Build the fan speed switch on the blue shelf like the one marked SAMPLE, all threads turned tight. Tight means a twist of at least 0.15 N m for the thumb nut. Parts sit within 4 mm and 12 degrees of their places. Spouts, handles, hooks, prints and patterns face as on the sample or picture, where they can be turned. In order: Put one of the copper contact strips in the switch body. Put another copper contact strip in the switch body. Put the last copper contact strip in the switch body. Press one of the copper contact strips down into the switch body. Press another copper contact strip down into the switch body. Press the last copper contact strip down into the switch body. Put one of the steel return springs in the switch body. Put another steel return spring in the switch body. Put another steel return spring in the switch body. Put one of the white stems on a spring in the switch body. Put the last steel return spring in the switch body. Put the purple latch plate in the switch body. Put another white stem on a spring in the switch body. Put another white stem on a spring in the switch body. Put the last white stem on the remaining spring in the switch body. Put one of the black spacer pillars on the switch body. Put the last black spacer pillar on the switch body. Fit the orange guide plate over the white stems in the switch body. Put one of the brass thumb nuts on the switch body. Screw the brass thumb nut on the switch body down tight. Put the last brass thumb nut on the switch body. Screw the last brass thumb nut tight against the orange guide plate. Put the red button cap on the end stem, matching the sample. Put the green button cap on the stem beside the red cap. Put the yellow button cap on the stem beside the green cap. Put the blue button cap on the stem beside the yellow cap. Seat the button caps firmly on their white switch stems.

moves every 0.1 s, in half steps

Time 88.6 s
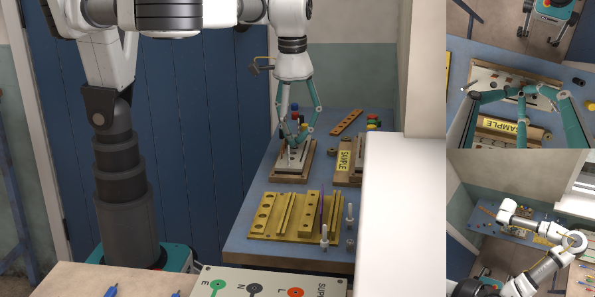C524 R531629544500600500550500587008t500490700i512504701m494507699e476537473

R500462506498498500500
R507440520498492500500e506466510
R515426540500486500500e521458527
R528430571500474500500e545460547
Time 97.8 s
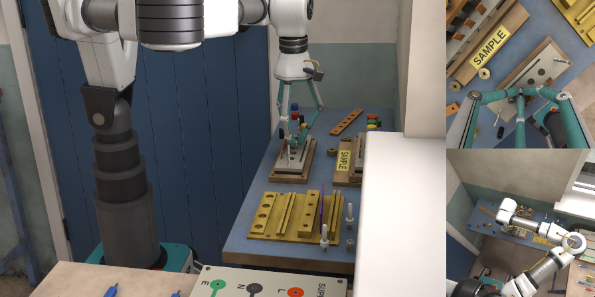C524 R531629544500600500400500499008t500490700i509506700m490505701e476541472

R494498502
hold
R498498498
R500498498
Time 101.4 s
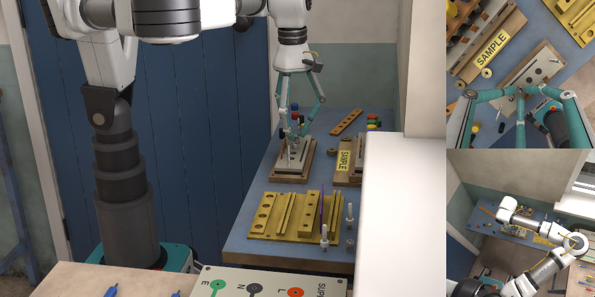C524 R531622543501600500400501500018t500485700i513508700m487507700e474537471

R498442430508512492500
R497466398510518488500
R497482374514524486500
R496492360514526484500e360526434
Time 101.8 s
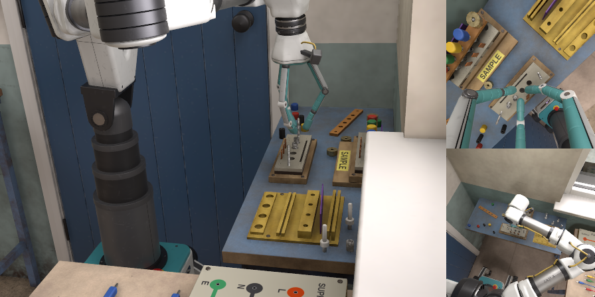C524 R532615532505600504400505507018t500485700i513508700m487507700e460537462

R496496354516528484500e357526444
R496498354516528482500
R496498354514528482500
R496500354514528482500
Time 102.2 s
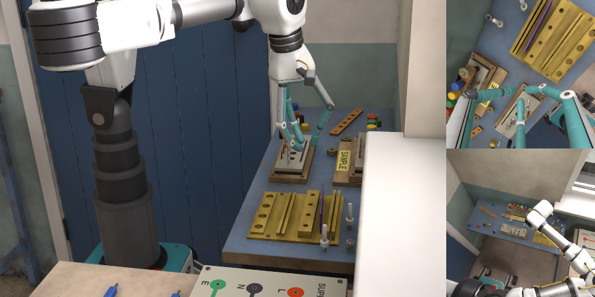C524 R532615506517598513404513525018t500485700i513508700m487507700e438542454

R496500354514526482500
R496500354514528482500
R496500354514528482500
R496502358514526484500
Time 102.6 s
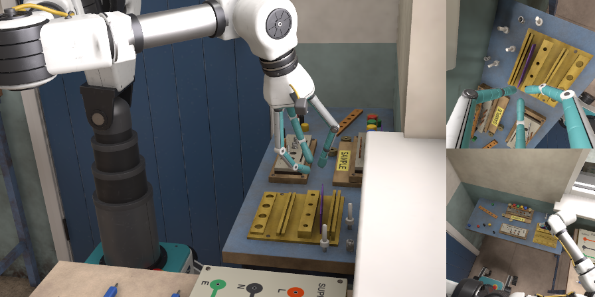C524 R532615483528594518410519540018t500485700i513508700m487507700e422546452

R498504362514524486500
R497510370510518488500
R497514380508514490500
R499522396504510494500
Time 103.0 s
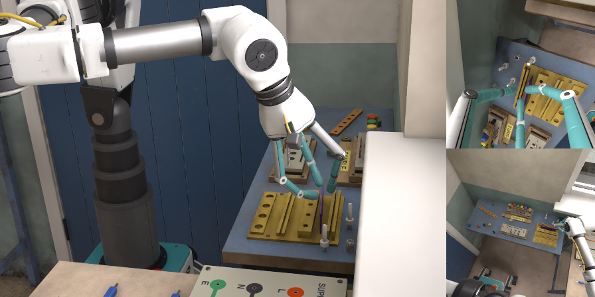C524 R533617462536591522417521551018t500485700i513508700m487507700e414548452

R502528414
R510536442e520500499
R517540468e528496499
R520540487e528500501
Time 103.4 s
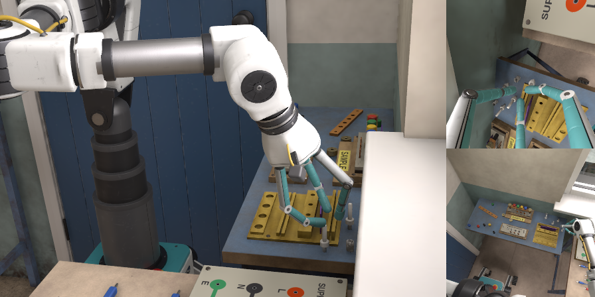C524 R534622450538590522418521554018t500485700i513508700m487507700e416548452

R522538497
R520538503
R518534504
R514522504
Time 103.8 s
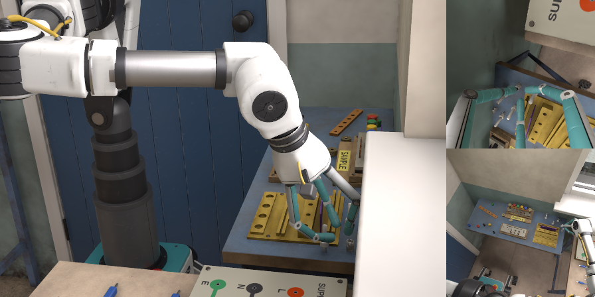C524 R538629449538590521418522553018t500485700i513508700m487507700e420549452

R506510504
hold
hold
hold
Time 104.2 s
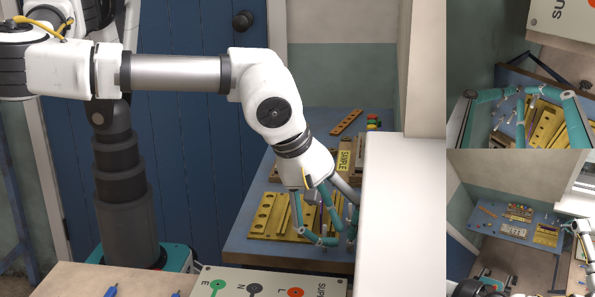C524 R539630450538590521418522554018t500485700i513508700m487507700e421549452

hold
hold
R500496502
R500494502
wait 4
Rt500498500i496498500m498501500
hold
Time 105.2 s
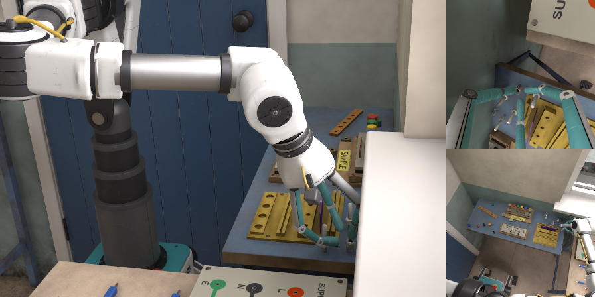C524 R539630449538590521418522554018t500484700i512507700m486508700e421549452

hold
hold
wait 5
R504510506
R508522508
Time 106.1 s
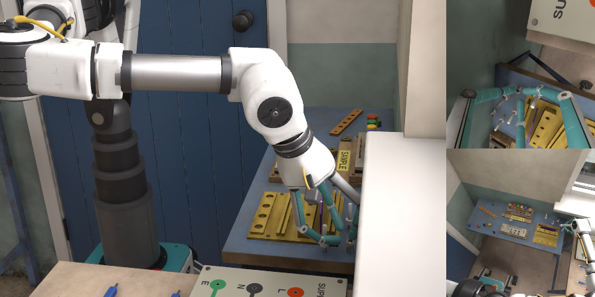C524 R539631450538590521418522554018t500483700i510506700m485508700e422549452

R512532510
R514532510
R510522508
hold
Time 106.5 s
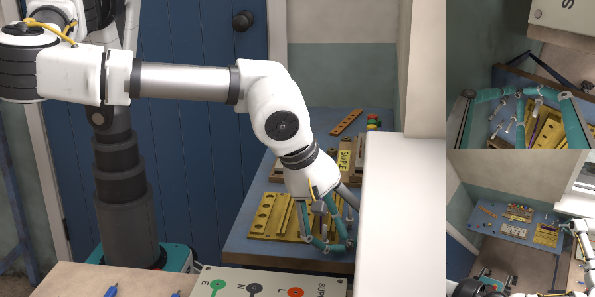C524 R541636451538590521418522554018t500483700i510506700m485508700e424550452

R500502504
hold
hold
Rt500503500m503498500
hold
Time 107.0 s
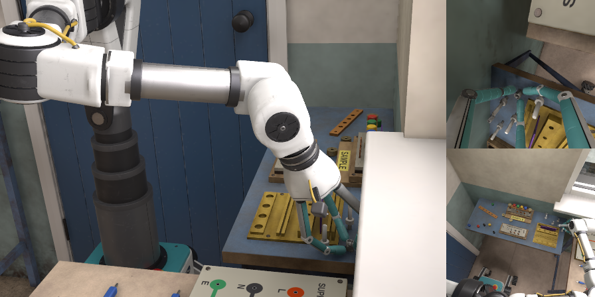C524 R541636451538590521418522554016t500484700i510506700m486508700e425550452

Rt500503500m503498500
Rt500504500m503498500
hold
Rt500504500m504498500
Rt500505499m505497499
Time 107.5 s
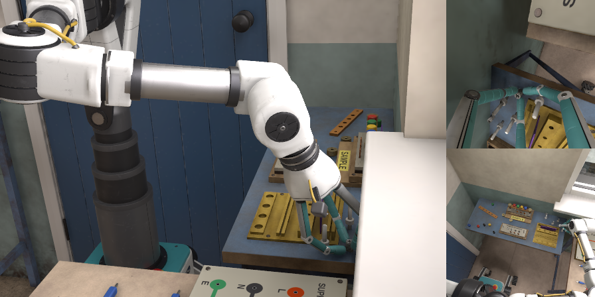C524 R541636451538590521418522554012t500487700i510506700m489507700e425550452

Rt500505499m506496498
Rt500505498m504496498
Rm503494498
Rm503493498
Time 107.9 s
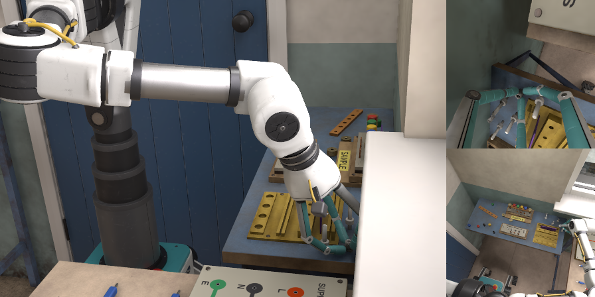C524 R541636451538590521418522554011t500489700i510506700m489508700e425550452

hold
hold
R492482500
R486468496
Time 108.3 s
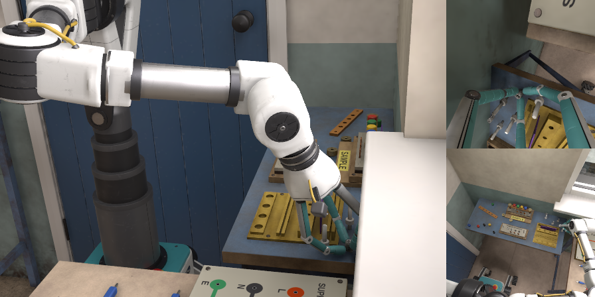C524 R541636451538590521418522554011t500489700i510506700m489507700e424550452

R478450493
R470438493
R466430497
R464428501
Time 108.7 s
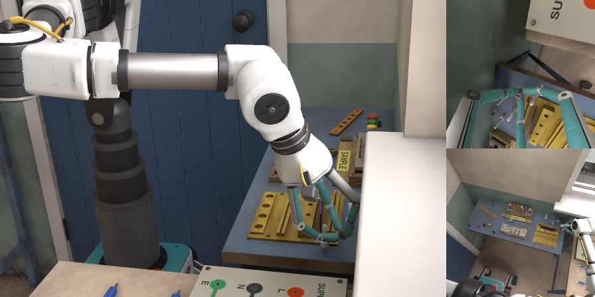C524 R537628449538590521419522554011t500489700i510506700m489507700e419549452

R470434513
R477444529
R486460558500502500500
R494472584500508500500
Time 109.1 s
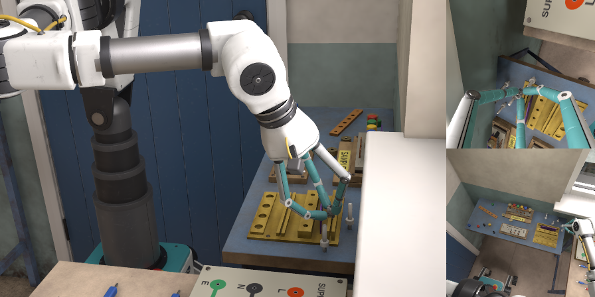C524 R533619453538590521419522554011t500489700i510506700m489507700e414548452

R501484610500514500500
R505492628500520500500
R508496638500526500500
R508500644502528498500e518498498
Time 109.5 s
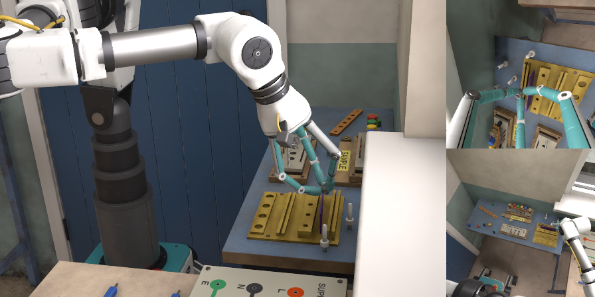C524 R534617470540590517424522561011t500489700i510506700m489507700e413548452

R508500646502530498500e530496499
R508504644502530498500
R506512636502528500500
R507526622502526500500
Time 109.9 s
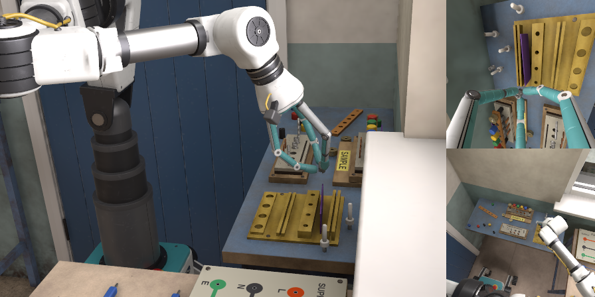C524 R536618492543590510435522573011t500489700i510506700m489507700e420548452

R503542598502520500500
R502556572502516498500
R501562544
R499564526
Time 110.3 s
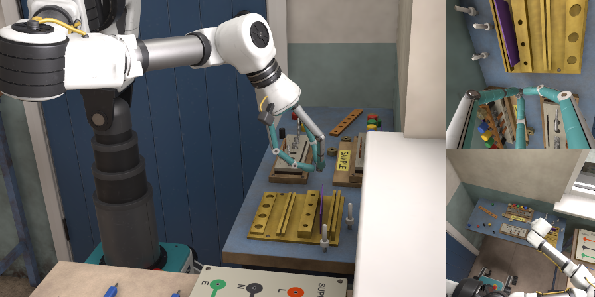C524 R537625504543590507442522579011t500489700i509506700m489507700e428550453

R500556514500502500500
R500546508
R498530504
hold
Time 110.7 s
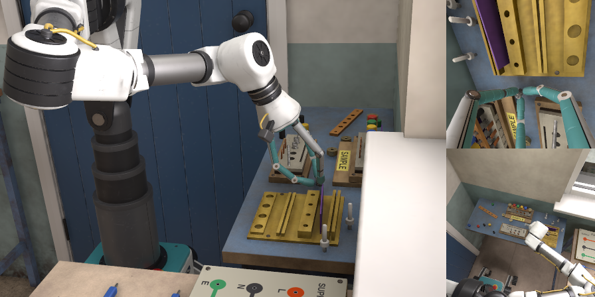C524 R537635507543590506444522580011t500489700i509506700m489507700e430553453

hold
hold
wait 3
R500500502
R500504502
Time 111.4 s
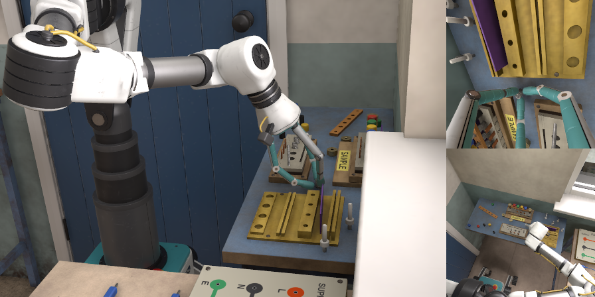C524 R537635506544590506444522580011t500489700i509506700m489507700e430554453

hold
R498504502
hold
hold
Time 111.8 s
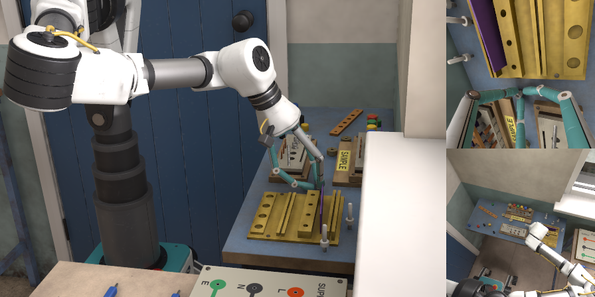C524 R537636506544590506444522580011t500489700i509506700m489507700e430554453

hold
R500498502
hold
hold
R500500502
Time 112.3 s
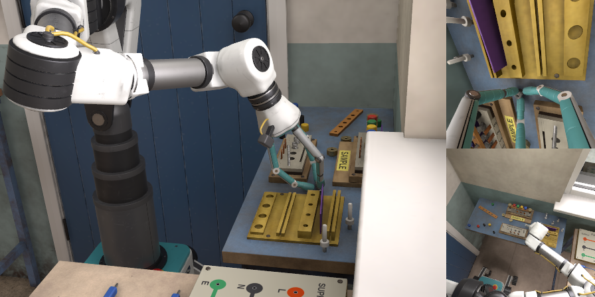C524 R537636506544590506444522580011t500489700i509506700m488507700e430554453

hold
R500500502
hold
hold
Rt500498499i502501500m497502500
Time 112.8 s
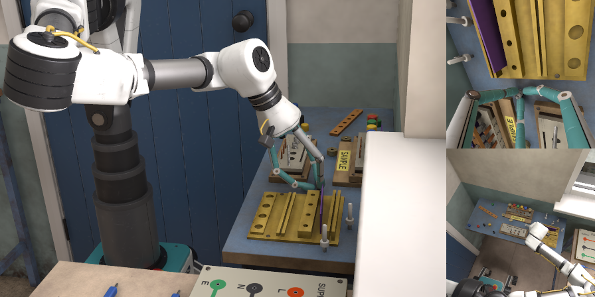C524 R537637506544590506444522580011t500489700i509506700m488507700e430554453

hold
Rt500498499
Rt500496500
Rt500495501
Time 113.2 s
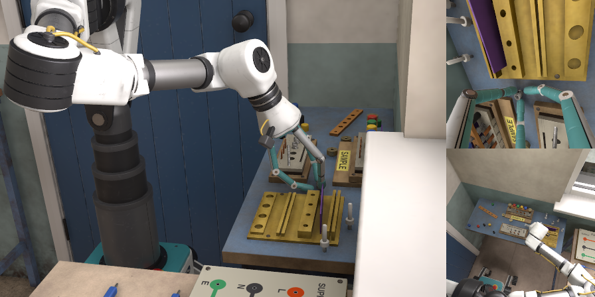C524 R537637506543590506444522580018t500485699i511507700m485508700e430554453

hold
hold
Rm500500499
hold
Rm499500499
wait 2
R502494502498500508500
R506492502496496516500e536482505
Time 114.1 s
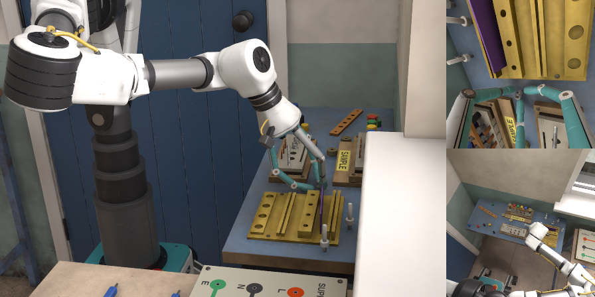C524 R537637506543590506443522580020t500482700i511507700m485508699e431554453

R514490504493492530500
R518490506491488544500
R518490506489486552500
R518492506489484554500
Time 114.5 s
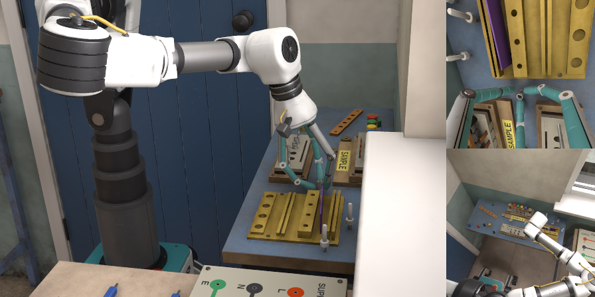C524 R538636506528596504437515576020t500482700i511507700m485508699e444549456

R514494508491486548500
R510494508493490536500
R504496506495494522500
hold
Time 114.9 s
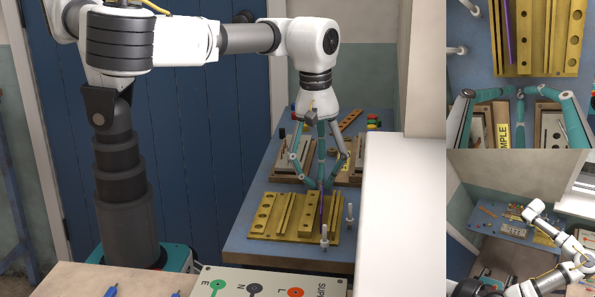C524 R539636507502600500430501571020t500482700i511507700m485508699e459546461

hold
R498498502498500502500
hold
hold
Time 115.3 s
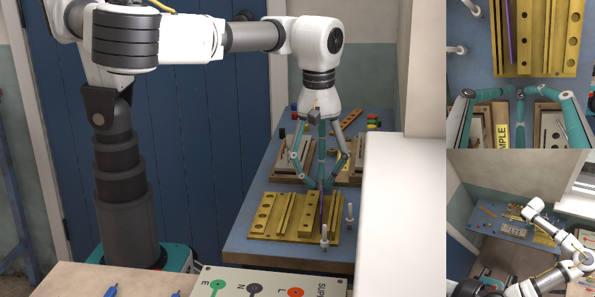C524 R539636507500600500429500571020t500482700i511507700m485508699e460546462

Rt500509500i496497500m508496500
hold
Rt500508500
Rt500505499i497499499m505497499
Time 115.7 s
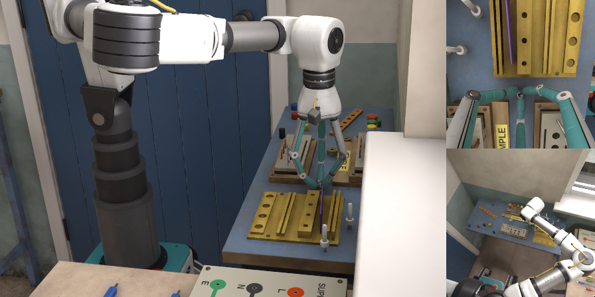C524 R539636507500600499429500571010t500489700i510505700m489506700e461546462

Rt500507499i495498498m508495499
Rt500509498i493497497m510494498
Rt500510498i492495497m513492497
R498498502t500510497i490494496m514490495
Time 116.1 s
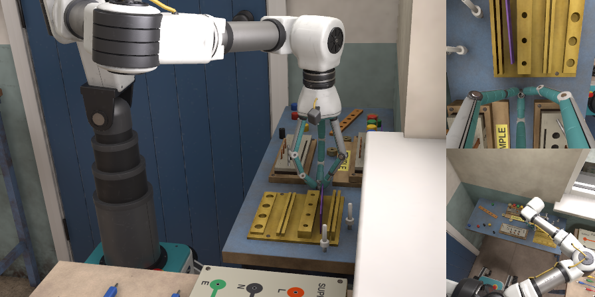C524 R539636507500600499429500571009t500491700i509506700m490506701e461546462

Rt500511495i489492495m516488492
hold
hold
hold
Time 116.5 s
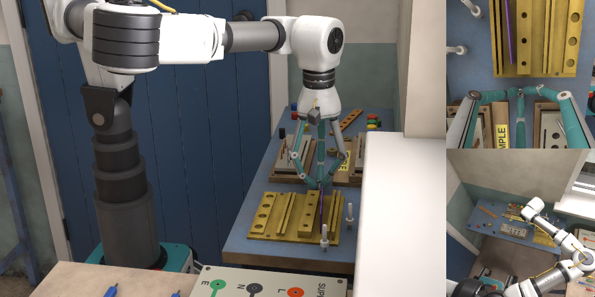C524 R539636507500600500429500571008t500491700i510505700m491505701e461546462

hold
R498484502
R498466504500498500500
R496440514500494500500e496474500
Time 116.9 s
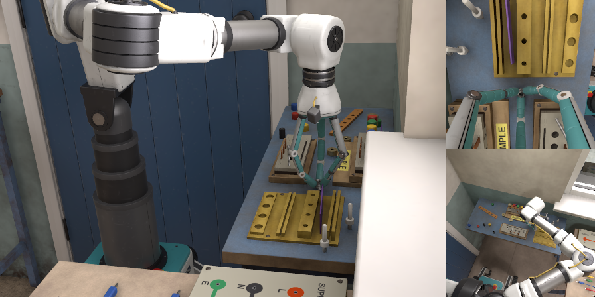C524 R539635506500600499429500571008t500490700i510505700m491505701e460545462

R491422526500488500500e498464502
R485418552500476500500
R476426575500464500500
R467442599500452500500
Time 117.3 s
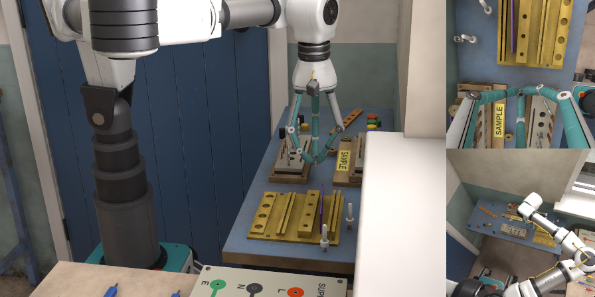C524 R537623513500600500422500562008t500490700i510505700m491505701e461539463

R463460611500446500500
R465480611500446502500
R467502603500450502500e539492523
R474526579500460502500
